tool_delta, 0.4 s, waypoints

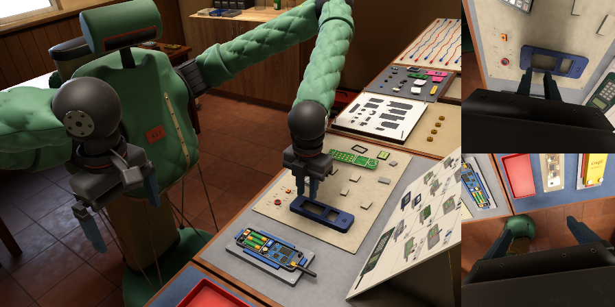R -215 400 435, 0 100 0, -57 0 -82, 110. L 132 593 696, 0 100 0, 75 0 -66, 24. Camera 659, -6 54 84, 99 11 0

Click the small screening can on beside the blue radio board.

R500499500500500500500 L631424515500501505500
